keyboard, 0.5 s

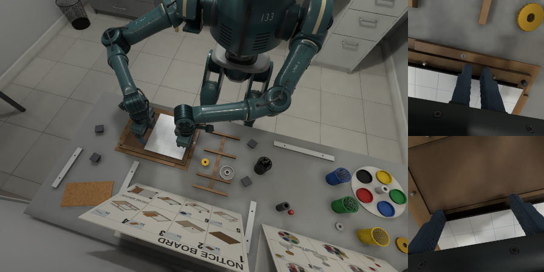R -230 735 390, -3 100 1, 28 0 96, 91. L -53 736 337, 3 100 -1, -28 0 -96, 14. Base. Camera 775, 1 89 45, 100 -1 0

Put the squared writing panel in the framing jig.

R> a2 f11 w2 q1 x1 L> a1 f10 w4
